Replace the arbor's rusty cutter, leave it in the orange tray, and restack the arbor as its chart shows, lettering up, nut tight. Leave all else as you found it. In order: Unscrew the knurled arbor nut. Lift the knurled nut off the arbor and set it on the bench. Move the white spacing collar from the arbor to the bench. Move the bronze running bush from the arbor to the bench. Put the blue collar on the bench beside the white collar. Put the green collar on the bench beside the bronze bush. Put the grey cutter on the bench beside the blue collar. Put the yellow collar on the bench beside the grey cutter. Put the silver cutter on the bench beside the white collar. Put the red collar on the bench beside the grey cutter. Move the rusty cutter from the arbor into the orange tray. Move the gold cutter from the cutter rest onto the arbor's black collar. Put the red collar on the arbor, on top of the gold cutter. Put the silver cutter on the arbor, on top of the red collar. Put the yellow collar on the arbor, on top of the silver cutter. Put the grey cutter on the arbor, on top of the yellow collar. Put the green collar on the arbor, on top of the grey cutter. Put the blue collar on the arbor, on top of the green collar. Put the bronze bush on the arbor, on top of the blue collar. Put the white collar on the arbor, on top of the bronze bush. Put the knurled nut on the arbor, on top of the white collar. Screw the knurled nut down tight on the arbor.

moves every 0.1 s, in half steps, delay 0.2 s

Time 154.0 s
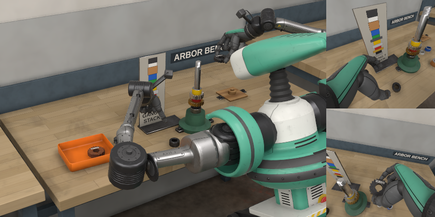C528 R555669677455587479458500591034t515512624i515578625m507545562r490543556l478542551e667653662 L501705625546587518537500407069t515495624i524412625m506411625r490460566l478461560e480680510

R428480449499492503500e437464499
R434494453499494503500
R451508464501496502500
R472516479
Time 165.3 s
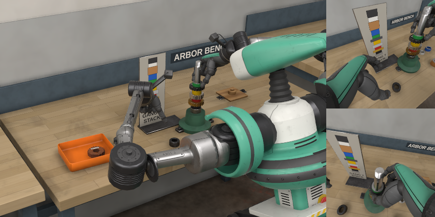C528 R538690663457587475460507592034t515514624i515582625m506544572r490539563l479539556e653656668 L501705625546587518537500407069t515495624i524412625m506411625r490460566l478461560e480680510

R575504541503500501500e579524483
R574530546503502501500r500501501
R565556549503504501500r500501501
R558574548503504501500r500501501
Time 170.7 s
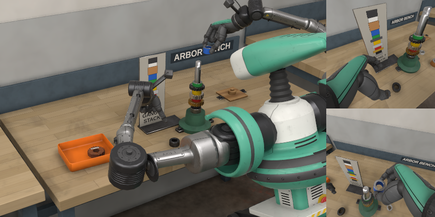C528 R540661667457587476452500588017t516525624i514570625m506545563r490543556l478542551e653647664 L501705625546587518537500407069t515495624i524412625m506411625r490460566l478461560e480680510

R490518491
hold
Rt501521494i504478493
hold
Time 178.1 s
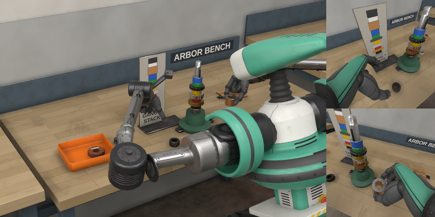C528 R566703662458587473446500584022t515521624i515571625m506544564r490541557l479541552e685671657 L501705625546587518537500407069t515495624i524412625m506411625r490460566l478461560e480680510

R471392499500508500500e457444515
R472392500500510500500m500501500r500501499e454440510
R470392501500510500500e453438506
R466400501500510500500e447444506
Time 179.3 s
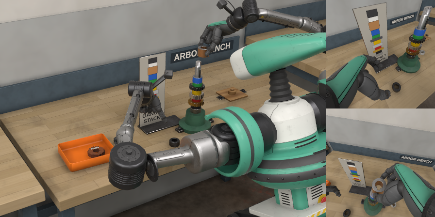C528 R536661663455587481461501592023t515521624i516571625m506545563r490543556l478542551e649645663 L501706625546587518537500407069t515495624i524412625m506411625r490460566l478461560e480680510

hold
R502502499
hold
Rt504523494
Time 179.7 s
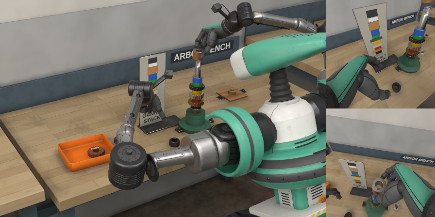C528 R535663663454587481462500592023t515521624i516571625m506545563r490543556l478542551e648646664 L501705625546587519537500407069t515495624i524412625m506411625r490460566l478461560e480680510

hold
R502508499
R502522499
R502538499500498500500
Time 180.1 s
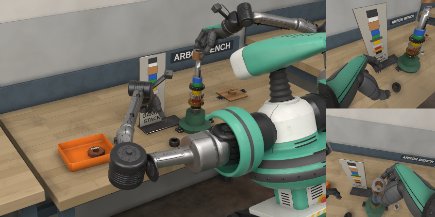C528 R535664663454587481462500592023t516521624i516571625m506545563r490543556l478542551e648646664 L501705625546587519537500407069t515495624i524412625m506411625r490460566l478461560e480680510

R502546499
R501554497
R501554497
R500546500t501523494
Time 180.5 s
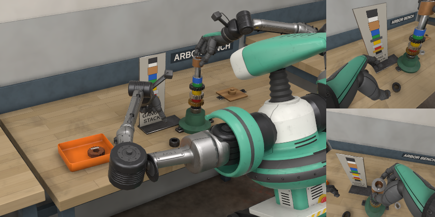C528 R535673663454587480461500592023t517521624i515571625m506545563r490543556l478542551e650649666 L501705625546587518537500407069t515495624i524412625m506411625r490460566l478461560e480680510

R500534500t501518496i502483496
R500520500t500506499i500494499
R500508500t501500500i500501500
Rt501499500i500501500
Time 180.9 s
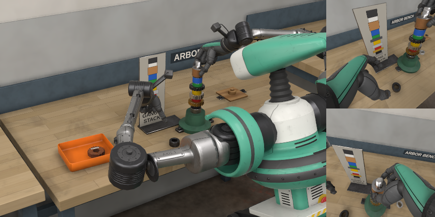C528 R535681663454587480461500592023t516520624i515571625m506545563r490543556l478542551e651652667 L501705625546587518537500407069t515495624i524412625m506411625r490460566l478461560e480680510

Rt501499500i501502500
R500500500t500498500i500502500
Rt500495500i500506500m500499502r500499501l500499501
Rt500492500i500508500m500499505r500499504l500500503
Rt499494500m500500506l500498505
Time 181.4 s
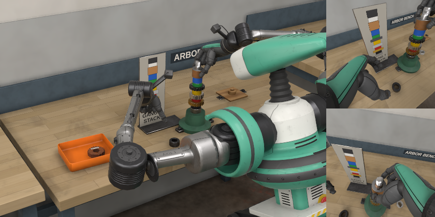C528 R535681663454587480461500592028t516517625i515574625m506545563r490543556l478542551e650652667 L501705625546587519537500407069t515495624i524412625m506411625r490460566l478461560e480680510

Rt499497500m500500506r500499507l500499503 Lt500499500i500501500m500501500
R510496503t499500500m500500506l501497504 L504502500499498503500t500495500i500505500m500505500
R520492507m500499505r500499505l501499503e521496494 L507508501496494506500
R541486516r500500502l501499503 L516518502491488510500t500495500i500505500m500505500
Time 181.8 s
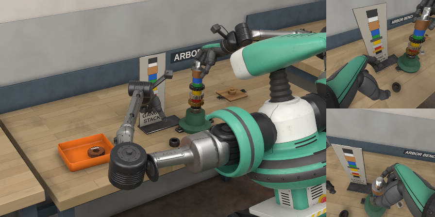C528 R535681663454587480461500592037t515511625i515582625m506545570r490541562l478540555e651652667 L501705625546587519537500407068t515495624i524412625m506412625r490460566l478461560e480680510

R560484525t500502500i500499500r500500502l500500502 L523526504487482516500t500495500i500505500m500505500
R567502533t500504500i500497500r500500501 L527532504486478519500t501500500i500501500m500501500
R561530534t500500499i500499500m500500501 L528536506485476521500t501493500i500503500m500503500r500500499l500500499e483490543
R546566533500498500500t500503500i500497500 L528538506485476521500t500498500r500500501l501500500
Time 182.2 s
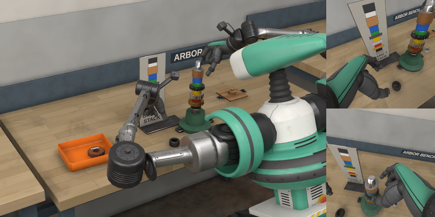C528 R544678667454587481461500592035t515512625i515581625m506544574r490541566l479539559e661655665 L504710626537591516546498411055t515488624i524419625m506418625r490460566l478461560e478680515

R531590533t499500500i499500500 L528536506484474524500t500493500i500504500m500504500r500500499l501500499
R523608532499498498500t500501500 L528538506483474522500t499501500i500501500m500501500r500500501l501500500
R521608530499498498500 L529538508483476522500t500501500
R523608530500496500500 L527536508485476521500i500499500l500500501
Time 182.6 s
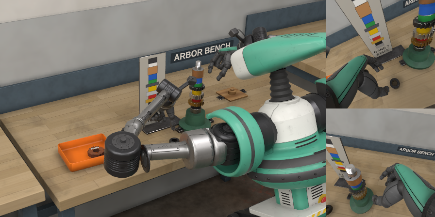C528 R553692673454587480460500592032t515514624i515579625m506544574r490540566l478539559e671665665 L509717627520597511561496421048t515484624i524421625m506421625r490460566l479461559e474678528

R523606532e527538493 L528536506485476521500e497490600
R525600531e527534491 L524528506488480518500
R526590528e522528491 L517520504493486514500
R524570523500500500500 L507510501497492508500
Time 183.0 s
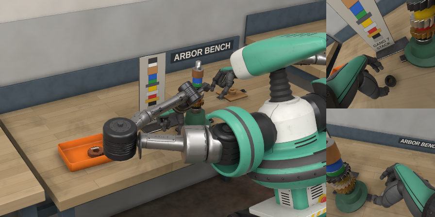C528 R557714680455587479458500591032t515514624i515580625m506544575r490540566l478539559e676673664 L514725628505600503573498432051t515486624i524421625m506420625r490460566l479461560e473677547

R517542517
R513522510
hold
hold
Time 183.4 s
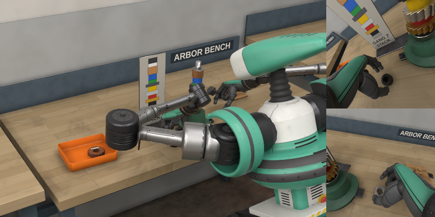C528 R561727684455587479458500591032t515514624i515580625m506544575r490540566l478539559e679677662 L515727628500600500577500436051t515486624i524421625m506420625r490460566l479461560e474677551

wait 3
R499498498
hold
R499498498
hold
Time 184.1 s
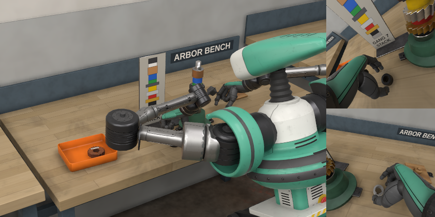C528 R562727684455587479458500591032t515514624i515580625m506544575r490540566l478539559e679677662 L515727628500600500577500436051t515486624i524421625m506420625r490460566l479461560e474677551

hold
R500508500 L500510500
R501518502t500502500i500497500 L498520501t500497500i500503500m500502500
R501532504t500505500i500495500 L498530501t500495500i500505500m500505500
R501536502 L498534501t500495500i500505500
R502530499t500504500i500495500 L500530500t500495500i500505500m500505500
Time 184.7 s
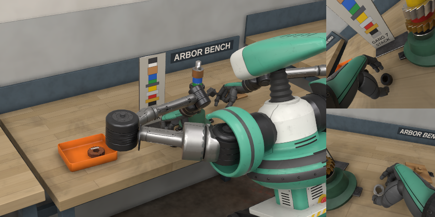C528 R562730684455587479458500591031t515515624i515578625m506544575r490540566l478539559e679678663 L515730628500600500577500436049t515485624i524422625m506421625r490460566l479461560e474679551

R502518499t500503500i500495500 L500520500t500496500i500505500m500505500
R500508500t500503500i500495500 L500508500t500496500i500505500m500505500
Rt500503500i500495500 Lt500496500i500505500m500505500
Rt499504500i500495500 Lt500501500i500505500m500505500
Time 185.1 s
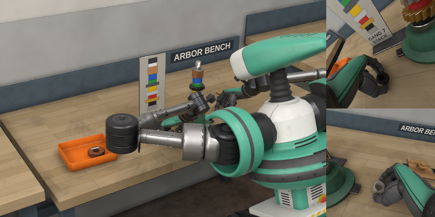C528 R562735685455587479458500591024t515520624i515572625m506544574r490540566l478539559e679679663 L515735628500600500577500436036t515479624i524429625m506428625r490460566l479461560e474681551

R500502500i500495500 Lt500496499i500502499m500501499
Rt499504500i500499500 Lt501487497i499505498m500504498r500500497l500500498
Rt500505499i501494499m500500499 Lt502477494i499508497m500507497l500500497
R500500500t500514497i502486496m500500497r500500497l501501498 Lt502476494i499510498m500509497l501500497
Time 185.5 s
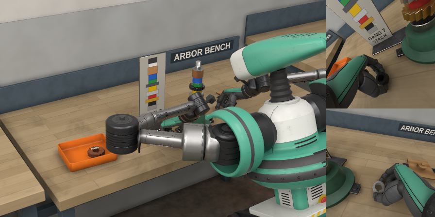C528 R562735684455587479458500591021t516521624i515569626m506544574r490540566l478539559e678679663 L515735628500600500577500436033t515478624i524431625m506430625r490460566l479461560e474681551

Rt501522494i503478493 L500500500i499511498m500510497r500500497l501500497
Rt501523494i503478493m500500497r500500497l501501497 Lr500500497
R500492500t500516497i502484496m500500497r500500497 Lt501479494i498512497m500511497l500500498
R500482500t500510498i501490498m500500497r500500497l500500498 Lr500500497l500500498
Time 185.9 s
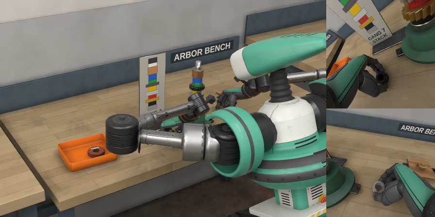C528 R562735684455587479458500591018t516523624i515567625m506544572r490540563l479540557e678679663 L515735628500600500577500436031t516476624i524431625m506430625r490460562l479461556e474681551

R499462498m500500497r500500497l500500498
R499440498m500500497r500500497l500500498 Li498511497r500500497l500499498
R497420497500498500500t501511498i502488497m500500497l500501498
R493408494t501514497i502486496m500500497r500501497l500501498e499470498
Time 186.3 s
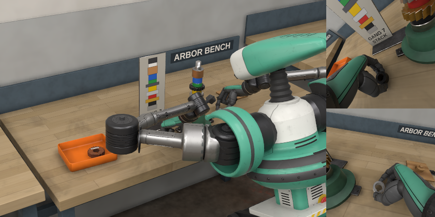C528 R562728684455587479458500591019t515522624i515568625m507544568r490540560l479540554e679678662 L515735628500600500577500436031t515476624i524431625m506431625r491460559l479461554e474681551

R489402489t502516496i503483495m500500497l500501498e492464501 Lr499499498l500499498
R483398485500498500500t502519496i503482495l500501498
R478396483t502521495i503480494m500501498r499501498
R478394483500498500500t502523494i503478493 Lt502478494r500498499l500499499
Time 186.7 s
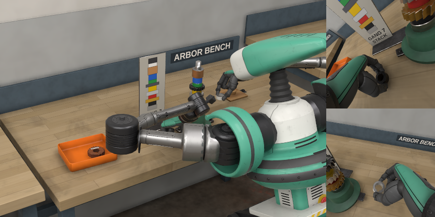C528 R560709683455587479457500590018t515522624i515568625m507544564r490541557l478541552e678671662 L515735628500600500577500436031t515476624i524431625m506431625r490459557l479459551e474681551

R477394481500496500500
R477394481r500501499e467454505
R478394483
R478392483500498500500
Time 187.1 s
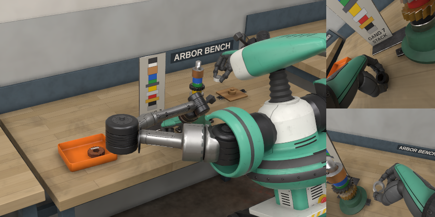C528 R555688679456587478455500589018t515523624i515567625m507545563r490542556l478542551e672664664 L515735628500600500577500436031t515476624i524431625m506431625r490458556l478458551e474681551

R474398478
R468406474500498500500
R455426464500498500500e447450498
R443450454
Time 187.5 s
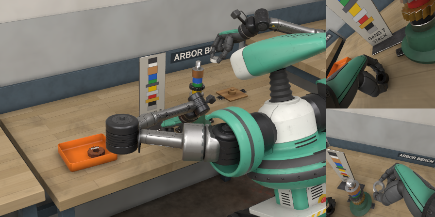C528 R550668675456587477454500589018t515523624i515567625m507545563r490543556l478542551e664655664 L515735628500600500577500436031t515476624i524431625m506431625r490458556l478458551e474681551

R437476450500498500500
R440496453
R456508466
R475516480
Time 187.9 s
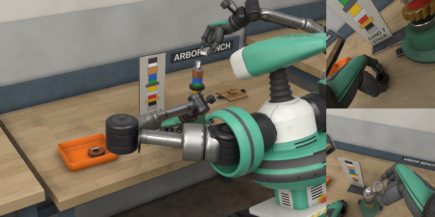C528 R538662666457587476453501588018t515523624i515567625m507545563r490543556l478542551e652647664 L515735628500600500577500436031t515476624i524431625m506431625r490458556l478458551e474681551

R491516493
R499510496
hold
R500500500
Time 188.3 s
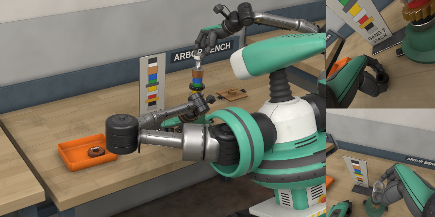C528 R535664663456587476453500588018t515523624i515567625m507545563r490543556l478542551e650647664 L515735628500600500577500436031t515476624i524431625m506431625r490458556l478458551e474681551

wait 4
R500500500
hold
hold
R500510500500498500500
R502522499
R503534501
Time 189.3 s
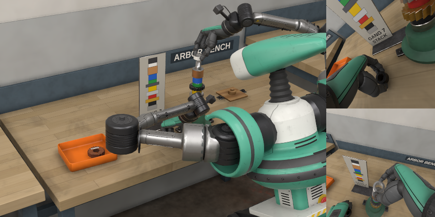C528 R535665663456587476453500588018t515523624i515567625m507545563r490543556l478542551e650647665 L515735628500600500577500436031t515476624i524431625m506431625r490458556l478458551e474681551

R503538501e510508503
R500536500
R499528498t502517496i503483495
R499518498t501506499i501494499
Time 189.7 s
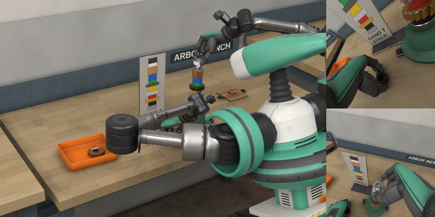C528 R535672663456587476452500588018t515523624i515567625m507545563r490543556l478542551e651649665 L515735628500600500577500436031t515476624i524431625m506431625r490458556l478458551e474681551

R500508500t500499500i500501500
hold
Rt500498500i500502500
Rt500498500i500502500 Lt503479494r500499500
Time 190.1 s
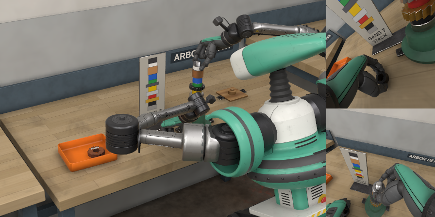C528 R535675663456587476452500588021t516521624i515569625m507545563r490543556l478542551e652650666 L515735628500600500577500436031t515476624i524431625m506431625r490458556l478458551e474681551

Rt499495500i500507500m500500502r500499501l500499501
Rt499492500i500509500m500499505r500497503l500499504
Rt499495500m500500506r500498506l500499503
Rm500500506r500499504l501498506
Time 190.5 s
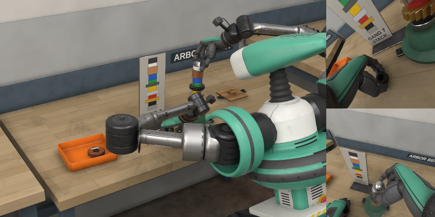C528 R535675663457587476452500588026t515518624i515574625m507545564r490542556l478541552e652650666 L515735628500600500577500436031t516477624i524431625m506431625r490457556l478458551e474681551

Rm500500506r500500503l500500503
R508496503r500501504l500500503
R519492510m500499503l501500502
R541484522r500501503l501500502 L500490500
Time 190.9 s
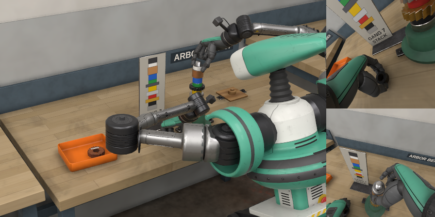C528 R535675663457587476452500588033t515514624i515579625m507544572r490540562l478540557e652650666 L515735628500600500577500436031t516477624i524431625m506431625r490457556l478458551e474681551

R563480533r500500502 L500478500
R580484543500498500500l500499501 L501454502
R590496548500496500500r500499501l500499501e582534484 L503430501500498500500e501466504
R594512553500496500500 L504412505498492501500e505458517
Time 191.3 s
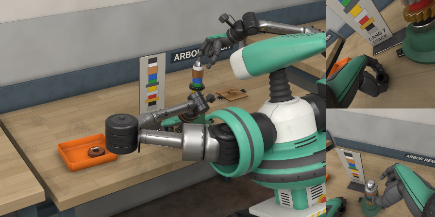C528 R544672668456587476452500588033t515514624i515579625m507543574r490541565l479540559e662654665 L515733628500600500577500436031t516477624i524431625m506431625r490457556l478458551e474679551

R597524554500496500500 L509404511498484501500e510454535
R596532556500494500500 L515400520500476500500e519446553
R596534556499494498500 L518396527500468500500t501478494e530418559
R593534553499494498500 L520396529500464500500e543398554
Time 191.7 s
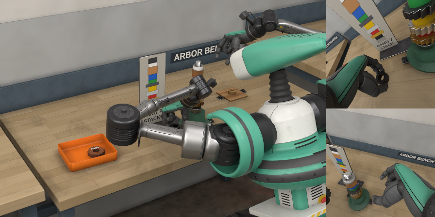C528 R563675679457587475450500587033t515514624i515579625m507543574r490540566l478539560e679664660 L516715630500600500581500442031t516477624i524431625m506431625r490457556l478458551e476670557

R587530549502494499500 L518396529500462500500e554388543
R567522538 L518396529500462500500e563388533
R546518524499498498500 L518400529500462500500e570398528
R522508513499498498500 L519398531500462500500e569420533
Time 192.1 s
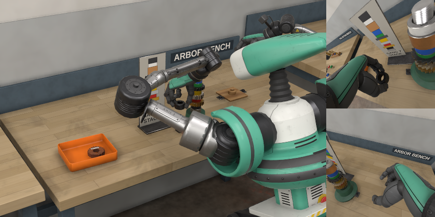C528 R581681689458587474446499584033t515514624i515579625m507543574r490540566l478539560e690672653 L519695636500600500593500464031t516477624i524431625m506431625r490457556l478458551e486649566

L518400529500462500500e570436534
L521402535500462500500e582434532
L525406540502462499500e601426526
L534424553503464501500e616438535
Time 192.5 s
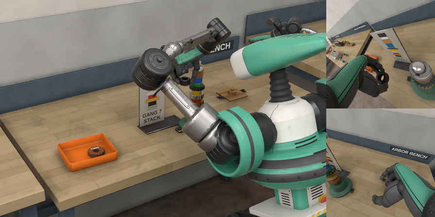C528 R585683692459587473445500584033t515514624i515579625m507543574r490540566l478539560e691674652 L523675642500600499599500490031t516477624i524431625m506431625r490457556l478458551e500634572

L542448567503468501500e622460552
L543476573500476500500e613486560
L538494569502482499500t500479494m500510496e597504558
L526512548503488501500
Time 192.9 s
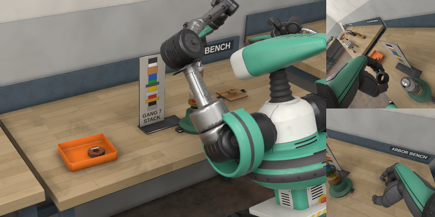C528 R585683692459587473445500584033t515514624i515579625m507543574r490540566l478539560e691673652 L530661654500600500599500514031t516477624i524431625m506431625r490457556l478458551e524625582

L515518526503494501500
L504516509
hold
hold
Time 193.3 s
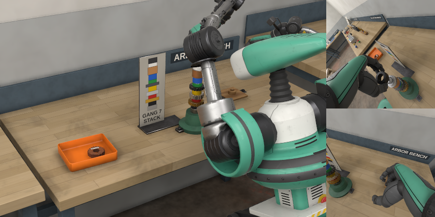C528 R585683692459587473445500584033t515514624i515579625m507543574r490540566l478539560e691674652 L535664663500600500598500521031t515477624i524431625m506431625r490457556l478458551e532628588

hold
hold
L500504500500498500500
L501510502
L501516502e488510507
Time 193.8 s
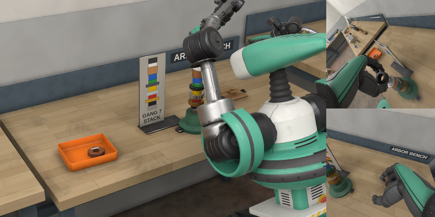C528 R585683692459587473445500584033t515514624i515579625m507543574r490540566l478539560e691674652 L535664663500600500598500521031t515477624i524431625m506431625r490457556l478458551e531628588

L500518500e483510507
L499516498e483510505
L499514498500504500500e486506503
L502508499500516500500t502480494i499510497e479504496
